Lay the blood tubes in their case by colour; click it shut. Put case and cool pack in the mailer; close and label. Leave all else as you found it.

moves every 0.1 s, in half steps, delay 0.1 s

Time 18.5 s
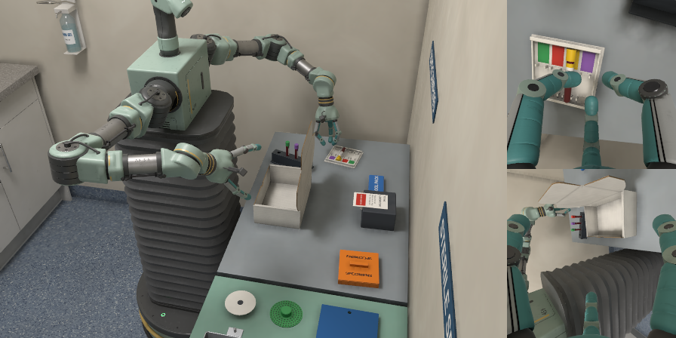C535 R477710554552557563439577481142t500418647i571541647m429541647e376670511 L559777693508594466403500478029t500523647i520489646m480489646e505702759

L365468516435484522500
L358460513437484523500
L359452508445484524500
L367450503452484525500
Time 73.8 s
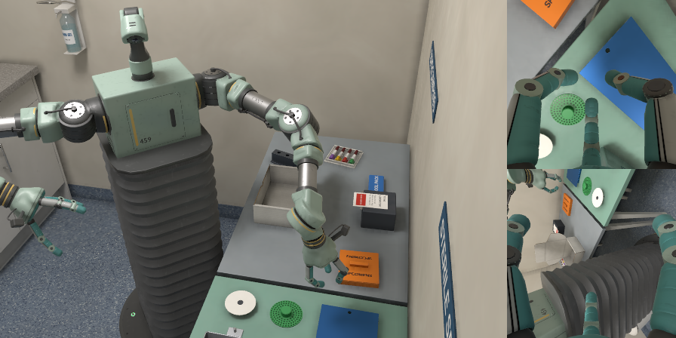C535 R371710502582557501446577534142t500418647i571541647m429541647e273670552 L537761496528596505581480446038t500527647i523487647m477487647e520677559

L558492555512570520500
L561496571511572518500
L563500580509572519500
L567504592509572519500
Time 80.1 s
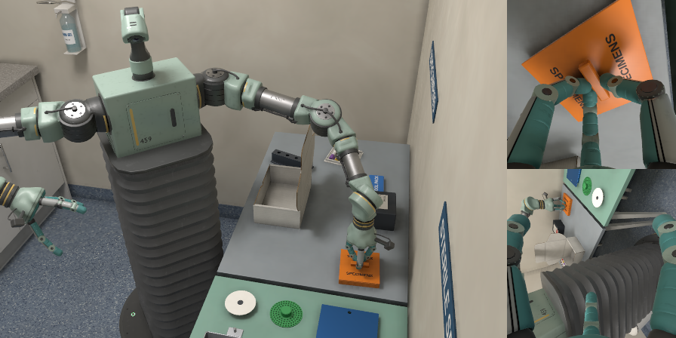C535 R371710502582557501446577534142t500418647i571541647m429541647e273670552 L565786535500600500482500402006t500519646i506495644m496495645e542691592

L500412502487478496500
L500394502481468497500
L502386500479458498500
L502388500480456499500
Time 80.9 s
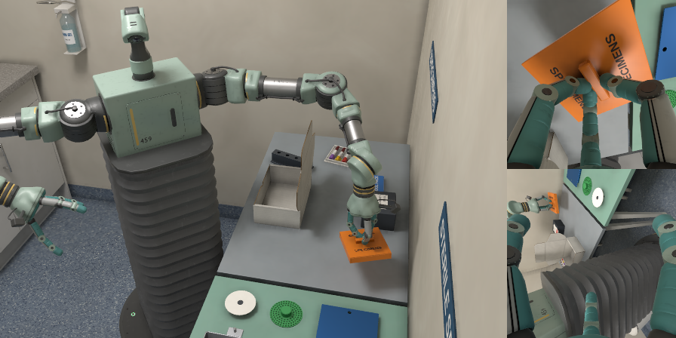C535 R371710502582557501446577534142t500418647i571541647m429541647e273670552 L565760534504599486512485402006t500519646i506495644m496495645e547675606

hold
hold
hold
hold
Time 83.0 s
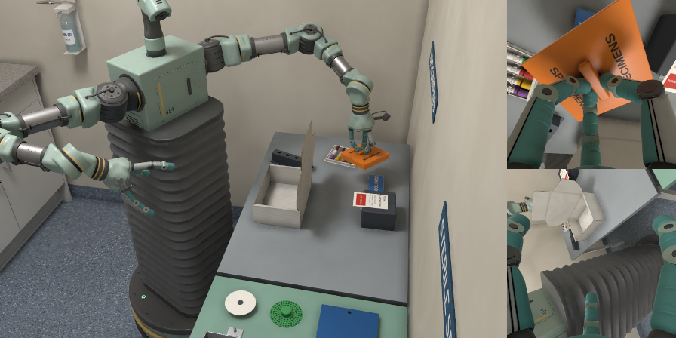C535 R421710546574557535437577509142t500418647i571541647m429541647e310670551 L585758655510599488555485418006t500519646i506495644m496495645e537674715

B477524542
B488512522
hold
hold
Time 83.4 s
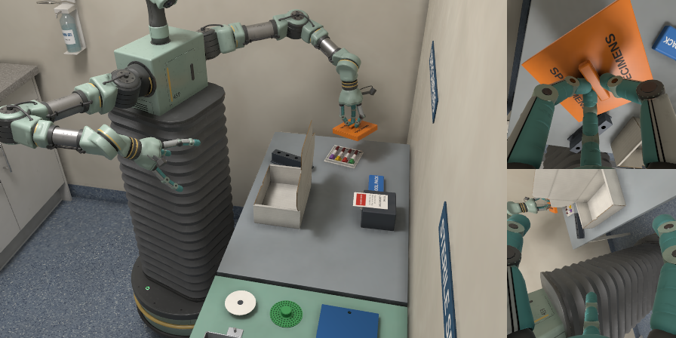C535 R433710565569558543436577500142t500418647i571541647m429541647e324670554 L582758693512599489565484426006t500519646i506495644m496495645e529674744

hold
hold
hold
hold
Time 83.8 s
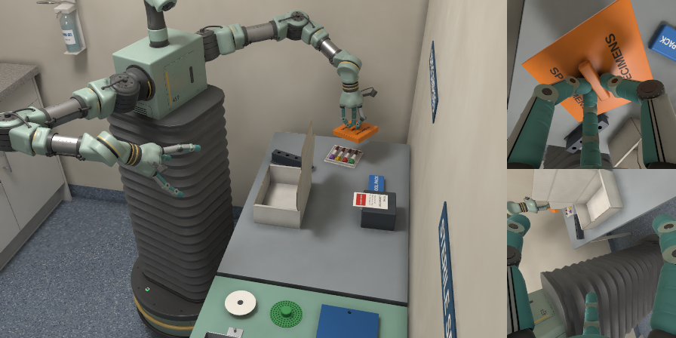C535 R433711561569557544436577501142t500418647i571541647m429541647e324670554 L583758690512599490565485425006t500519646i506495644m496495645e529674744

hold
hold
hold
hold
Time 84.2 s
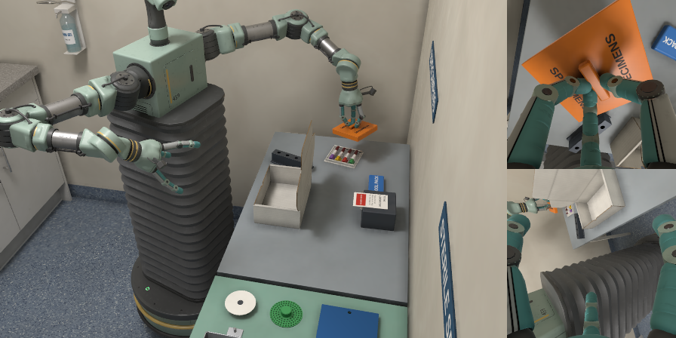C535 R433710564569558543436577501142t500418647i571541647m429541647e324670554 L582758692512599489565484425006t500519646i506495644m496495645e529674744

hold
hold
hold
L496490503498490500500
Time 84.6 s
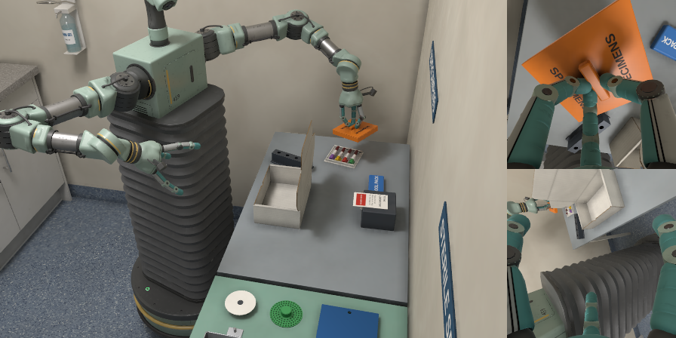C535 R433710563569557543436577501142t500418647i571541647m429541647e324670554 L582758691512599490565485425006t500519646i506495644m496495645e529674744

L494488501496480501500
L486500498494464503500
L477520498495452505500
L464552492500446512500
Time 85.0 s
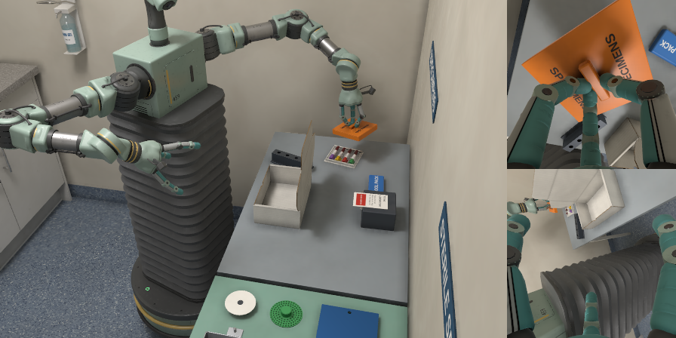C535 R433710563569557543436577501142t500418647i571541647m429541647e324670554 L582757691512599489570484431006t500519646i506495644m496495645e528674745

L458572489507448517500
L461570485514462520500
L471552487516476520500
L484526491513488514500
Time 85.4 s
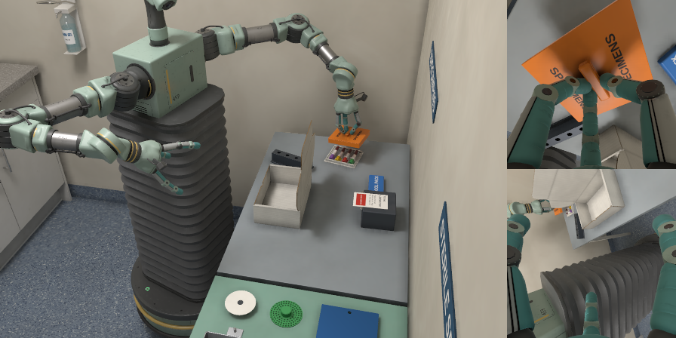C535 R433710563569557543436577501142t500418647i571541647m429541647e324670554 L576766690507600494587491452006t500519646i506495644m496495645e530678742

L491510495
hold
hold
hold
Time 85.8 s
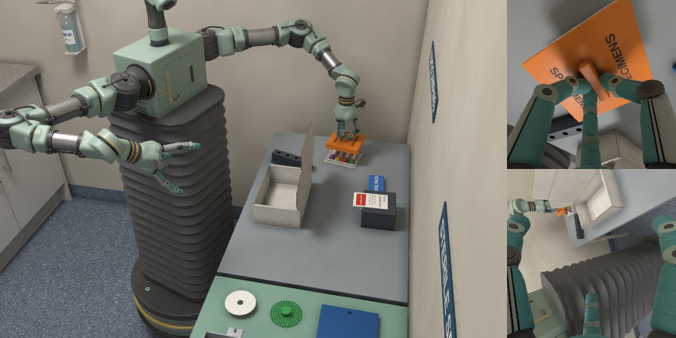C535 R433710563569557543436577501142t500418647i571541647m429541647e324670554 L574770689501600499590499456006t500519646i506495644m496495645e531679736

hold
L498518498504502501500
L499538494509502503500
L498556490513502502500
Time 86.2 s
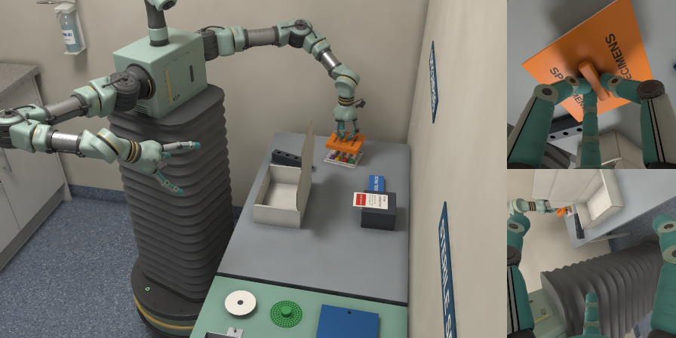C535 R433710563569557543436577501142t500418647i571541647m429541647e324670554 L574770689501600500590499456006t500519646i506495644m496495645e531679736

L498558488513502502500
L497550492510502500500
L497540496
L496526503
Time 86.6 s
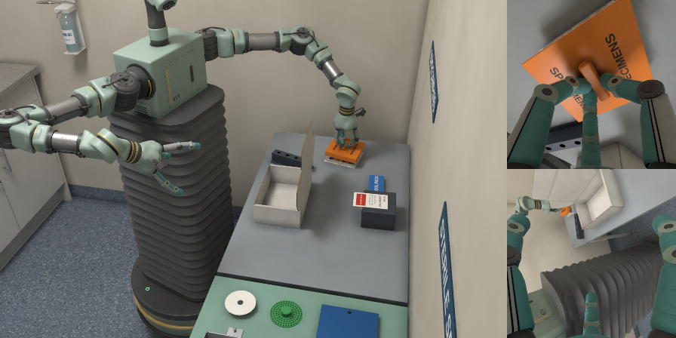C535 R433710563569557543436577501142t500418647i571541647m429541647e324670554 L574779687499600506589503455006t500519646i506495644m496495645e533685728

L497516509
L496506511
L496502513
L495500515
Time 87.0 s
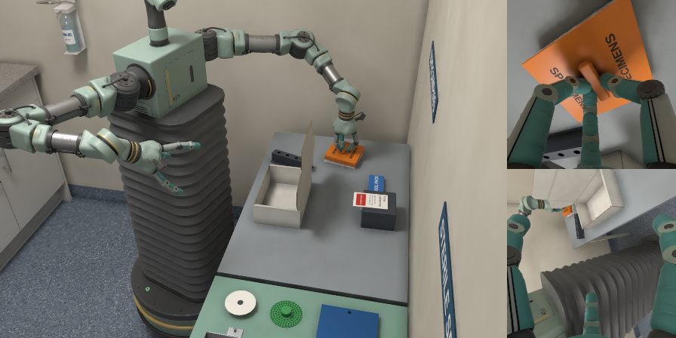C535 R433710563569557543436577501142t500418647i571541647m429541647e324670554 L574783688500600507589504455006t500519646i506495644m496495645e533687727

L495500515498500500500
L495502515494500499500
L494506513491500497500
L494512511489500496500
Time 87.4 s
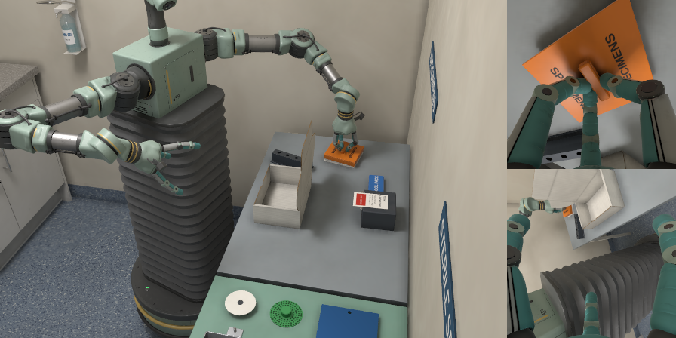C535 R433710563569557543436577501142t500418647i571541647m429541647e324670554 L573783689500600506589503455006t500519646i506495644m496495645e532687731

L495516509489500496500
L497526509491500497500
L499532504493500497500t500477488m522517481
L497544505
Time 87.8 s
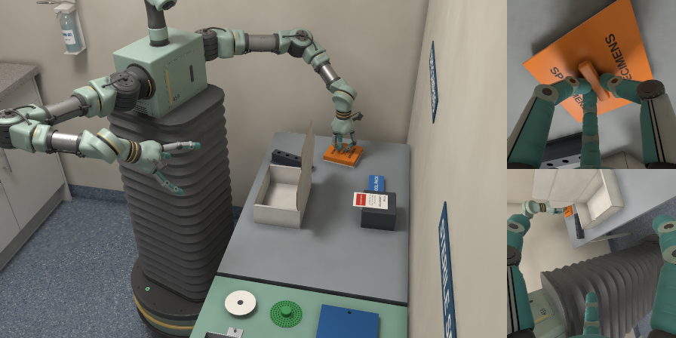C535 R433710563569557543436577501142t500418647i571541647m429541647e324670554 L573785690502600500589498455006t500519646i506495644m496495645e531689734

L497552507498500500500t500478488m524516479
L497554507
L497550507
L495536509t500479489
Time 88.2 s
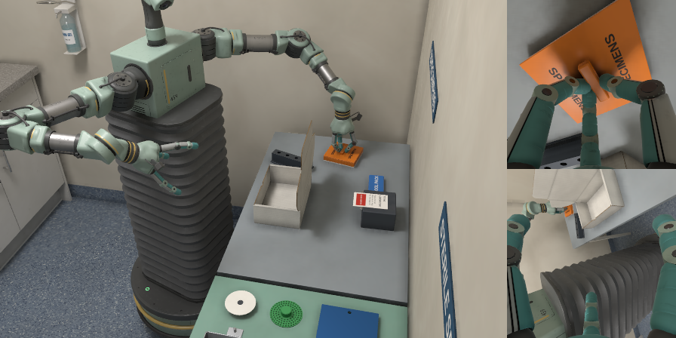C535 R432710563570557543436577501142t500418647i571541647m429541647e324670554 L573786690504600498590495456006t500518645i506494644m496494644e531690734

L495522509
L495510507
L495498507
L495486507
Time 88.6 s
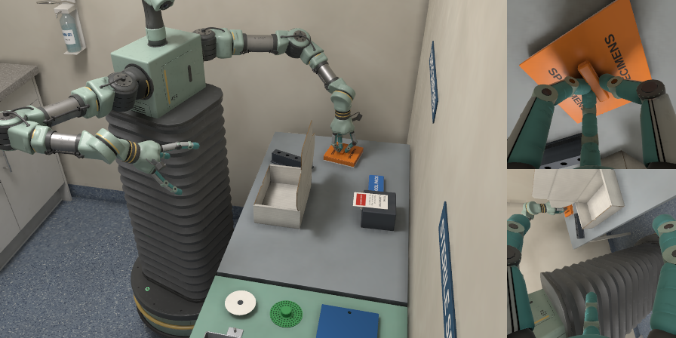C535 R433710563569557543436577501142t500418647i571541647m429541647e324670554 L573786690503600498589496455006t500518645i506494644m496494644e531690735

L495474507
L495454505
L496438503
L498434500e501458506
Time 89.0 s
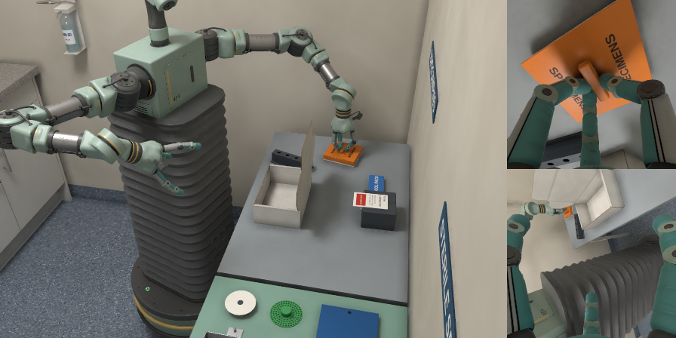C535 R434710563569558543436577501142t500418647i571541647m429541647e324670554 L573784691502600499589498455006t500519645i506495644m496495645e531687736

L498442500
L498460500
hold
L498490502
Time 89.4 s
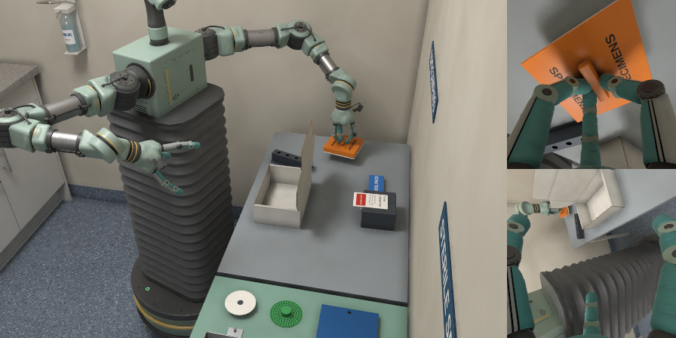C535 R433710563569557543436577501142t500418647i571541647m429541647e324669554 L573775691503600499589497455006t500519645i506495644m496495645e531681738

hold
hold
hold
L486480500503500508500
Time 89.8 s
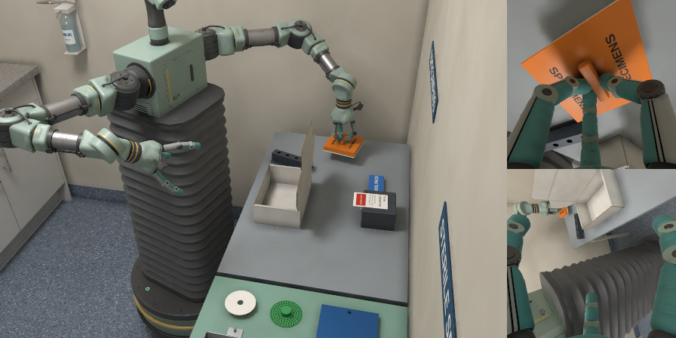C535 R433710563569557543436577501142t500418647i571541647m429541647e324669554 L573774691502600499589497455006t500519645i506495644m496495645e531681738

L470462501508500513500
L439444498511498518500
L406432496514498520500
L379428491514496520500
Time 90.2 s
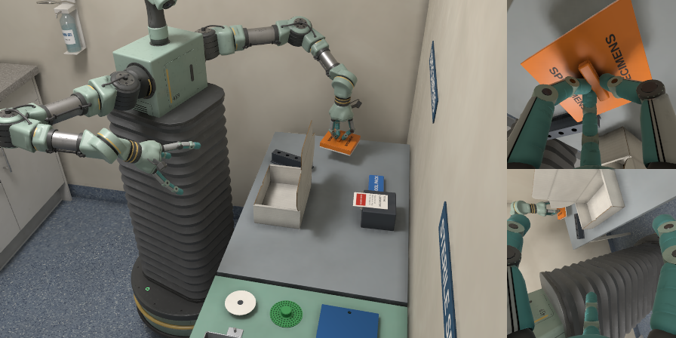C535 R433710563569558543436577501142t500418647i571541647m429541647e324669554 L568769691496600502589505455006t500519645i506495644m496495645e531678738

L361430484513496516500
L353436475511494514500
L349444463510494512500
L351450451508494511500
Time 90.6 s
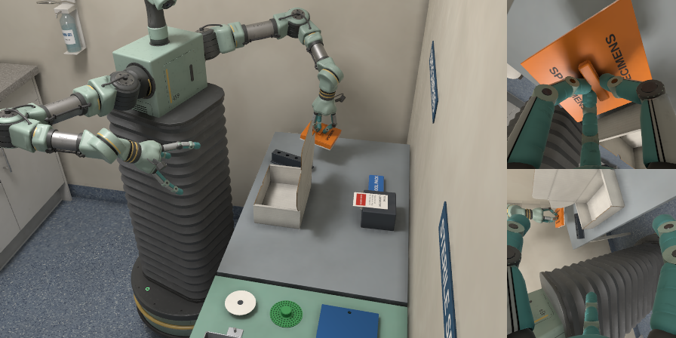C535 R433710563569557543436577501142t500418647i571541647m429541647e324669554 L547759688487599509590515458006t500519645i506495644m496495645e530671741

L353458438508494509500
L359464425507492505500e513482437
L365470414505492503500e516488416
L377476398502490502500e517494389
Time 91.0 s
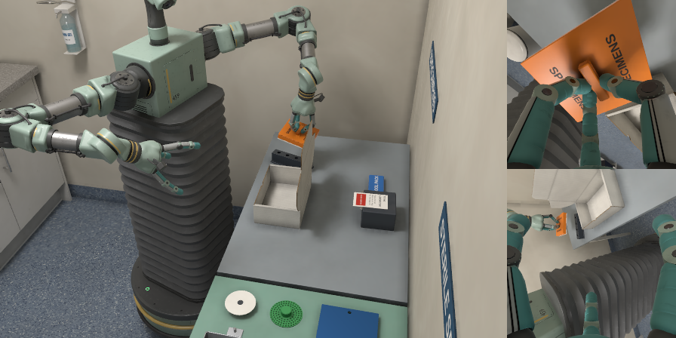C535 R433710563569557543436577501142t500418647i571541647m429541647e324669554 L525753678483598512590520462006t500519645i506495644m496495645e530668737

L390480383502490500500e516502373
L410484368499488496500e512504360
L431490358497488492500e502504347
L455496349492488489500
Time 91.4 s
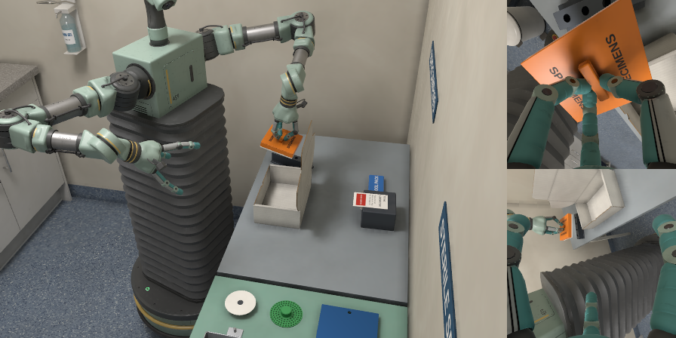C535 R433710563569557543436577501142t500418647i571541647m429541647e324670554 L508751657484598512593519468006t500519645i506495644m496495645e533667714

L477500348489486484500
L499514364486486478500
L513528388483488473500
L518540428483490474500
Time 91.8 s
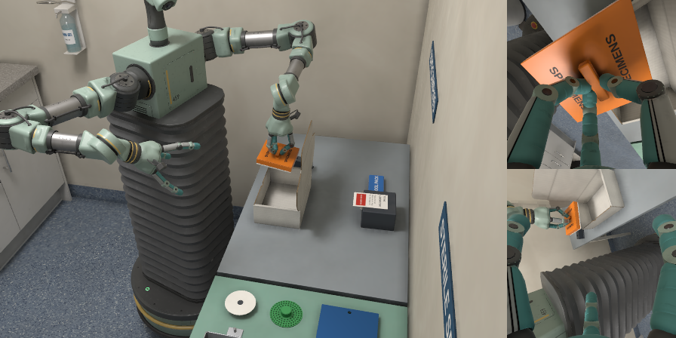C535 R433710563569557543436577501142t500418647i571541647m429541647e324670554 L506752637492599507596510473006t500519645i506495644m496495645e532668698

L515542461484494480500
L509528484490496488500
hold
hold
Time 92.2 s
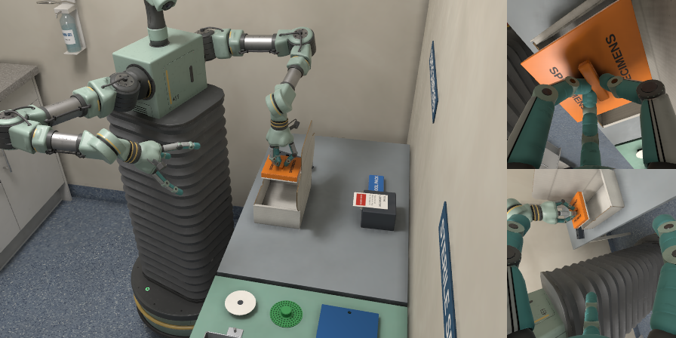C535 R433710563569557543436577501142t500418647i571541647m429541647e324670554 L509758629502600500597498476006t500519645i506495644m496495645e531672691

L498498502
hold
hold
hold
hold
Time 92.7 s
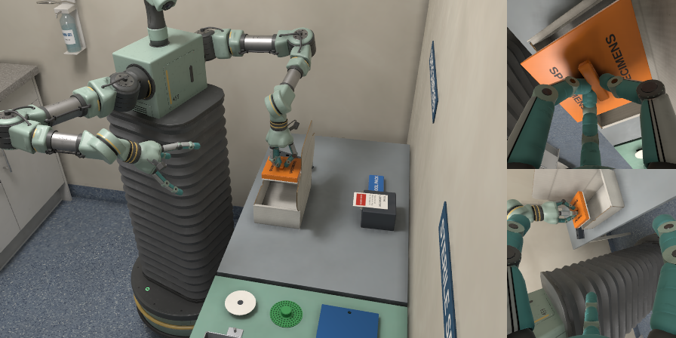C535 R433710563569557543436577501142t500418647i571541647m429541647e324670554 L509759629502600499597497476006t500519645i506495644m496495645e531672690

L501496504
L501496506
hold
hold
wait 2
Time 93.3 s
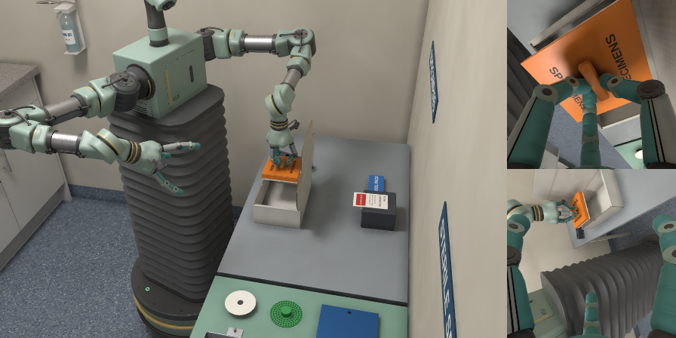C535 R433710563569557543436577501142t500418647i571541647m429541647e324670554 L509759629502600499597497476006t500519645i506495644m496495645e531672691

L504514501
L508532501
L510554500
L513568502498498498500
L511574502
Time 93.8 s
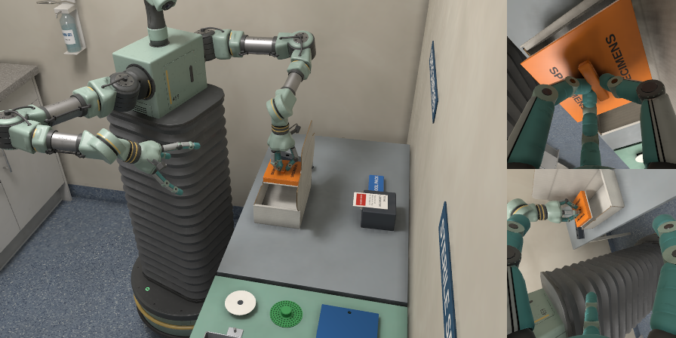C535 R433710563569557543436577501142t500418647i571541647m429541647e324670554 L510764629502600499597497476006t500519645i506495644m496495645e531675690

L509578505
L507574503
L507568503
L505554503
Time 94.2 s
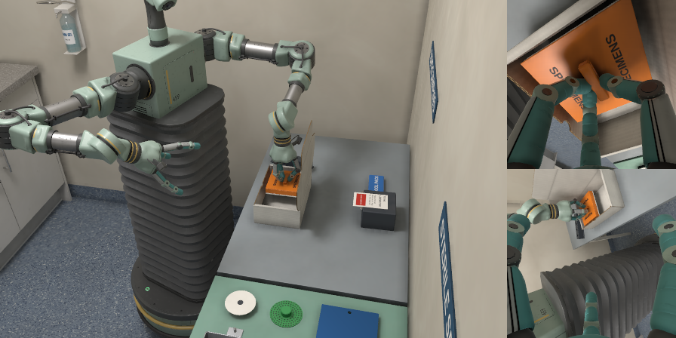C535 R433710563569557543436577501142t500418647i571541647m429541647e324670554 L512776629503600498597497477006t500519645i506495644m496495645e531684690

L503540504
L501530504
L499522504
L498514502
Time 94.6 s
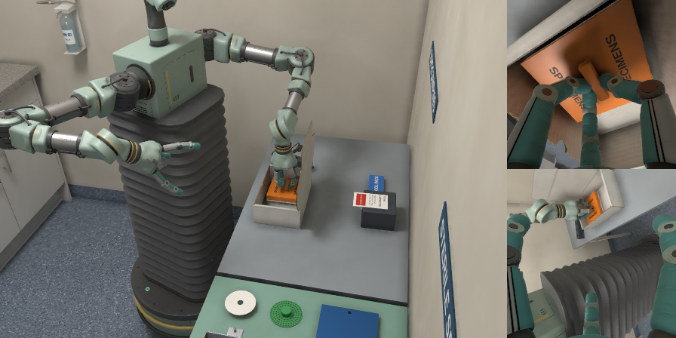C535 R433710563569557543436577501142t500418647i571541647m429541647e324670554 L513783629503600498597497477006t500519645i506495644m496495645e530689689

L498506502
hold
hold
hold
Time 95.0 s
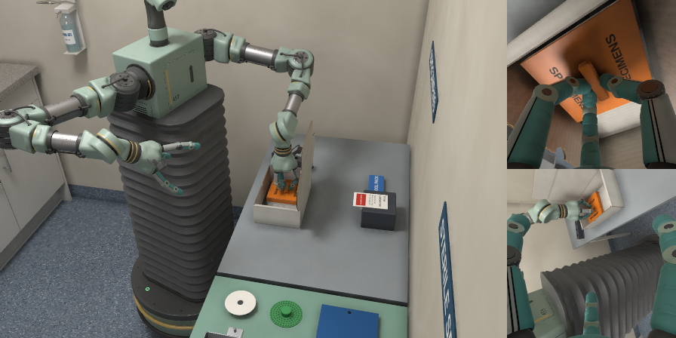C535 R433710563569557543436577501142t500418647i571541647m429541647e324670554 L512785629503600498597497477007t500519646i506495644m496495645e530691689

L498498502t500488495i488508492m513509491
Lt500499500i499500500m501500500
Lt500501500i501499500m499499500
Lt500502500i502499500m498499500
Lt500503499i503499499m497499499
Lt500507499i509495500m490495500
Lt500509500i511495501m485493501
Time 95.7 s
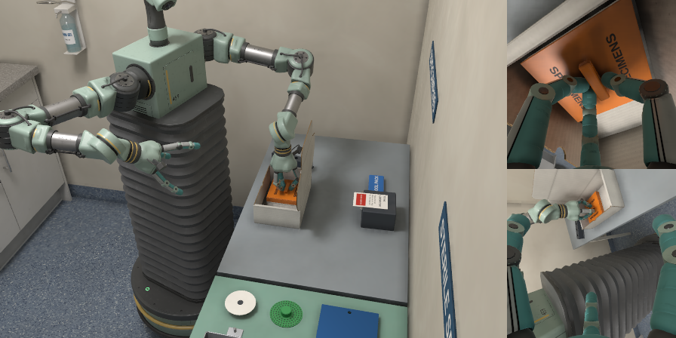C535 R433710563569557543436577501142t500418647i571541647m429541647e324670554 L512785629503600498597497477016t500524646i511492644m492492645e530691689

Lt500504501i510495502m486495502
Lt500499501m488496502
L501498504t500495501i505498502m491497502
Li505498502m492497502
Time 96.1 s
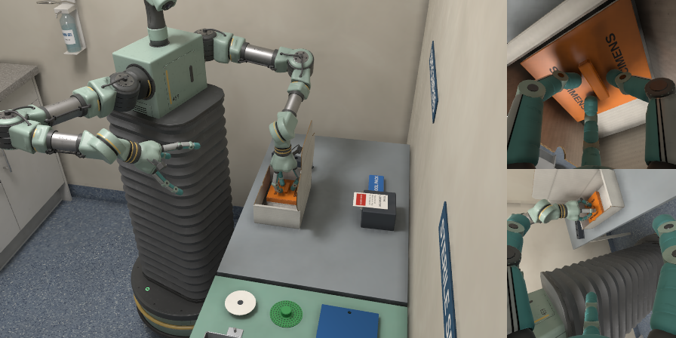C535 R433710563569557543436577501142t500418647i571541647m429541647e324670554 L512785629503600498597497477032t500528646i519488645m480488646e530691689

Lt500498500
L499492504i505499502
L499476504
L495456505m497499501e504464501
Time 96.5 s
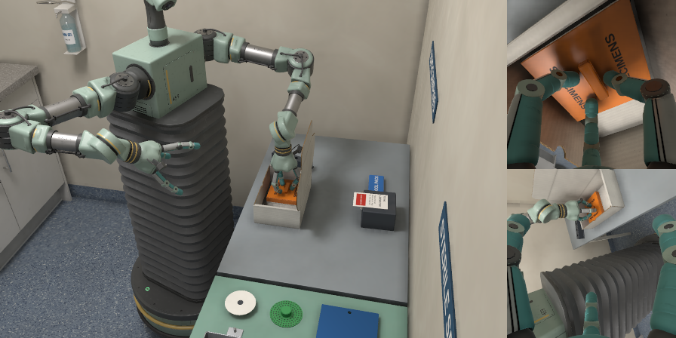C535 R433710563569557543436577501142t500418647i571541647m429541647e324670554 L512784629503600498597497477037t500525647i523487647m475486647e530690689

L490434504i501500500m502501500
L485426507i498500499m504502499
L481428507
L483444507
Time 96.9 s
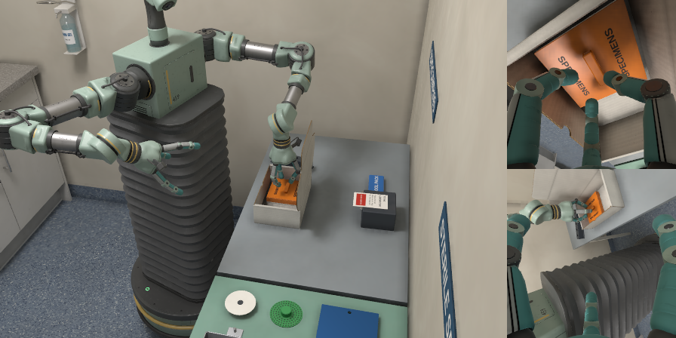C535 R433710563569557543436577501142t500418647i571541647m429541647e324670554 L511774630503600498597496477035t500525647i523487647m477487647e531683690

L491464506
hold
hold
L498496502
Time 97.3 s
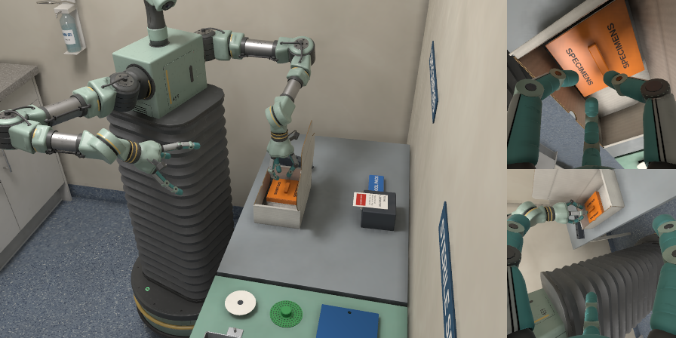C535 R433710563569557543436577501142t500418647i571541647m429541647e324670554 L510770630503600498597496477035t500525647i522487647m478487646e531680690

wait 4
L498498502
hold
hold
L498480511490496504500t500509500i507496500m493496500
L500462524481490505500t500517500i514492500m486491500
L503450562469484509500t500524500i521488500m479488500
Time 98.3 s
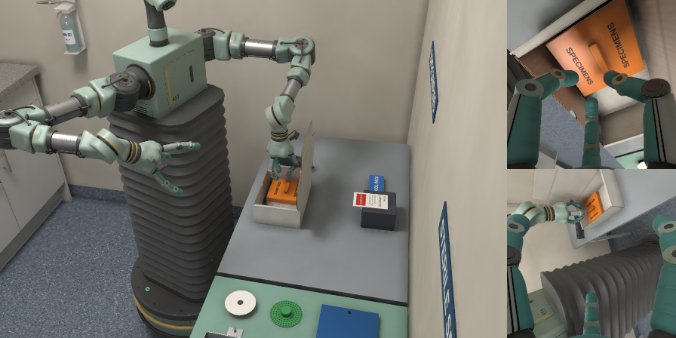C535 R433710563569557543436577501142t500418647i571541647m429541647e324670554 L509770630503600498597497477037t500527647i523486647m477487646e531680691

L508450604464480512500t500521500i519489500m481489500
L519462641466478512500
L530478659473478511500e487510730
L548494660481480509500e468506713
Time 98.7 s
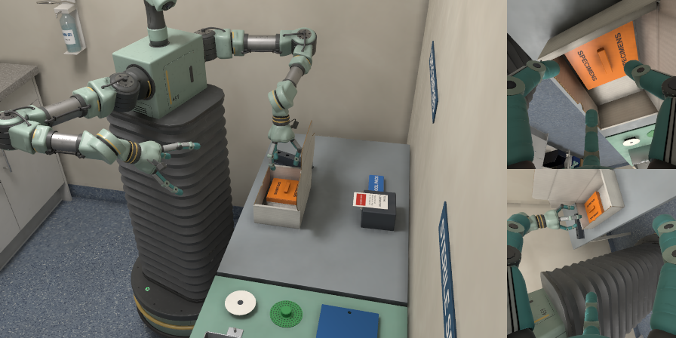C535 R433710563569557543436577501142t500418647i571541647m429541647e324670554 L510763641499598481599499487087t500552647i544474647m456475647e534680715

L569504652489484508500e455500686
L595512636495486507500e452498655
L618516615501486506500e459496613
L638520594505486505500
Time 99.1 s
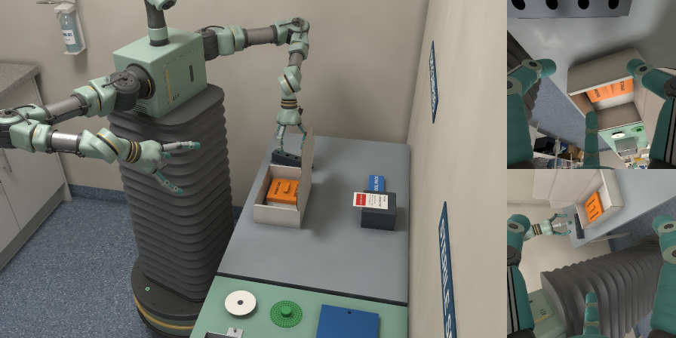C535 R433710563569557543436577501142t500418647i571541647m429541647e324670554 L519762665496596473600503496091t500554647i546473647m454473647e528680746

L650522571509488503500
L661522549513490502500
L664524530514492500500
L667524514516492499500
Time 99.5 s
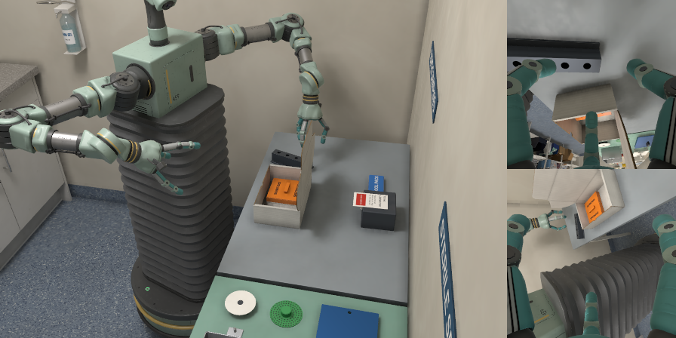C535 R433710563569557543436577501142t500418647i571541647m429541647e324670554 L541766677496597476600505503091t500554647i546473647m454473647e525680753

L665526502520494497500
L655526491522494496500
L639528484525496494500
L605528484525498494500
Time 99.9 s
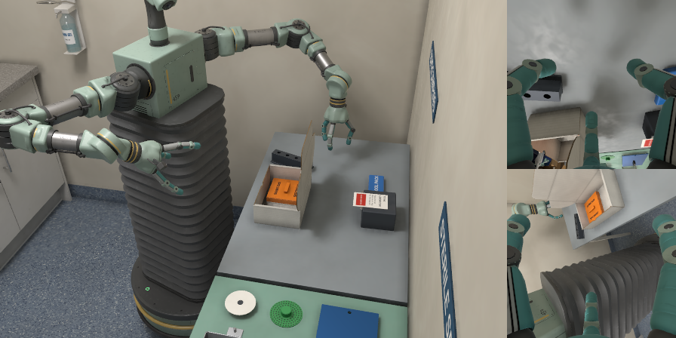C535 R433710563569558543436577501142t500418647i571541647m429541647e324670554 L570771679497599487600505508091t500554647i546473647m454473647e532683734

L573526485525500494500
L539518493
L518508497511502496500
hold
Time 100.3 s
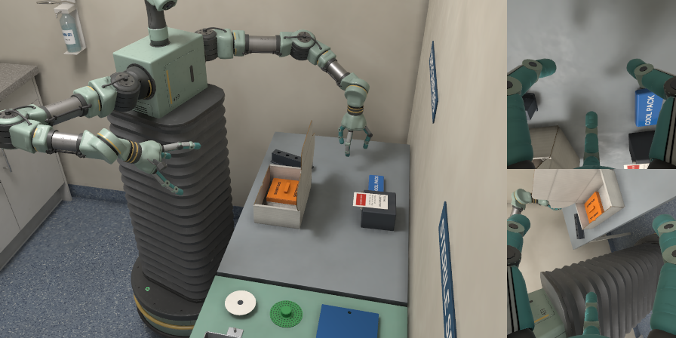C535 R433710563569557543436577501142t500418647i571541647m429541647e324670554 L581775677499600498600502508091t500554647i546473647m454473647e533686721

hold
hold
hold
B500501499
